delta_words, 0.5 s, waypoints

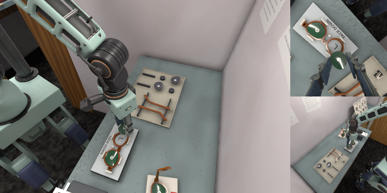R -75 496 288, 1 100 2, -65 -1 76, 42. Camera 1460, 0 77 64, 100 1 0

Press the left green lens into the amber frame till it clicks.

R left 17 down 26 near 20 ccw 1 close 3
